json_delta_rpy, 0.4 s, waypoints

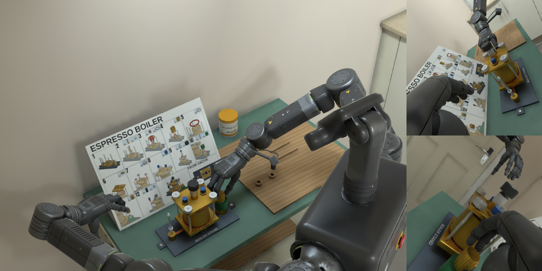R 457 -148 89, 14 38 -91, 30 87 41, 34, tips 14 22 124, 24 71 126, 6 70 125, -10 41 61, -22 41 54. L 596 193 209, -3 -28 -96, 10 95 -28, 96, tips 15 12 123, 21 -106 124, 4 -106 125, -13 -107 122, -28 -104 102. Base. Camera -147 727 1281, 45 -60 -66, -83 -56 -6

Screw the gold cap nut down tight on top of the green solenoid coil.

{"right": {"position": {"x": 2.3, "y": 0.2, "z": -0.1}, "rotation": {"roll": 0.4, "pitch": 0.1, "yaw": 41.2}, "thumb": {"thumb_x": 0.5, "thumb_y": -0.1, "thumb_z": 0.7}, "index": {"index_x": 0.0, "index_y": 0.1, "index_z": 0.0}, "middle": {"middle_x": 0.3, "middle_y": 0.3, "middle_z": 0.0}, "ring": {"ring_x": 0.1, "ring_y": 0.1, "ring_z": 3.1}, "little": {"little_x": 0.2, "little_y": -0.6, "little_z": 4.4}}, "left": {"position": {"x": 0.6, "y": 0.3, "z": -0.4}}}
